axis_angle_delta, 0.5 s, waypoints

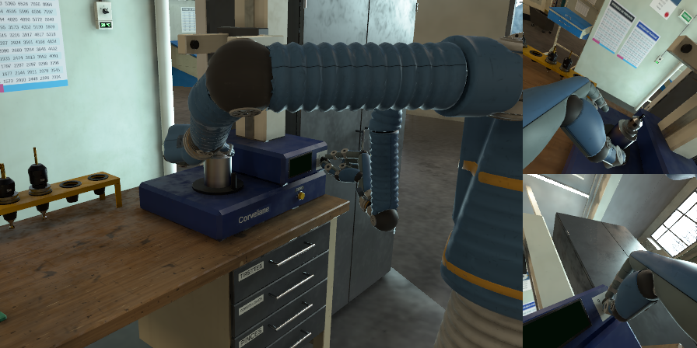R 717 -225 152, 100 0 0, 0 -80 60, 0, tips 27 58 198, 30 89 200, 11 70 106, -18 66 94. L 830 248 267, 30 -84 -46, -94 -35 3, 74, tips 26 -6 198, 26 -143 200, 11 -70 119, -19 -64 107. Camera -203 1181 636, 63 -71 -31, -75 -66 1

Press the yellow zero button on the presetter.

right position: -0.2 -0.2 0.1; rotation: 0.21 0.82 0.53 0.4; thumb: 0.2 2.2 -0.7; index: 0.4 -2.1 -0.7; middle: 0.0 0.2 -0.5; ring: -0.1 0.3 -0.4
left position: 0.1 0.0 0.1; gripper: 7.4; thumb: 0.0 0.0 0.0; index: 0.0 0.0 0.0; middle: 0.0 0.0 0.0; ring: 0.0 0.0 0.0
